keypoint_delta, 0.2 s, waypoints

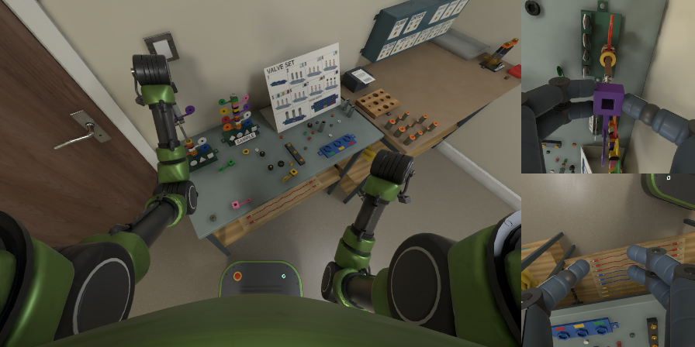R 389 637 284, 0 100 0, -92 0 -38, 38, tips 0 -28 145, 12 27 147, -12 27 147. L -309 527 535, 0 100 0, -51 0 86, 21, tips 0 19 129, 12 -19 130, -12 -18 130. Base. Head 0 60. Camera 1551, 0 87 50, 100 0 0

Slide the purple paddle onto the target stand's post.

R501500500495501499503501503t500500500i500500500m500500500 L499525498507500489493500513t500492496i500508497m500508497 B500500500 E499499
